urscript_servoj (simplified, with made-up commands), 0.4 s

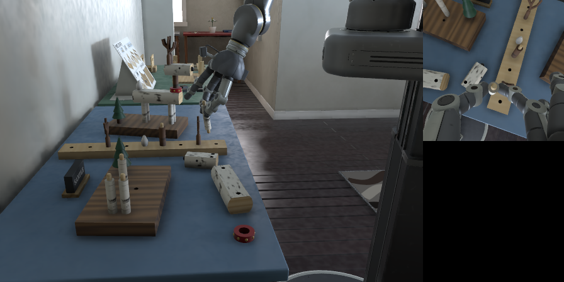R joints 59 44 40 140 -3 -9 29, 476 -34 154, 39 29 -87, 60 -80 0, 12, tips 0 -19 175, 30 107 171, 0 16 178, -30 101 174. Torso joints 902. Camera 164 927 438, 28 -89 -36, -96 -30 0
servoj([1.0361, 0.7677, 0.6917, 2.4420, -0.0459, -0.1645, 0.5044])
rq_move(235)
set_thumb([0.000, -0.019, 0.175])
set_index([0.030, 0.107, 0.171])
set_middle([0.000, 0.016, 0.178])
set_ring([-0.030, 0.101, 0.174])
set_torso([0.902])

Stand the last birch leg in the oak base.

servoj([0.6549, 0.6336, 0.5291, 2.3963, 0.1431, -0.0878, 0.5849])
rq_move(255)
set_thumb([0.000, 0.004, 0.164])
set_index([0.030, 0.104, 0.173])
set_middle([0.000, -0.021, 0.158])
set_ring([-0.030, 0.100, 0.174])
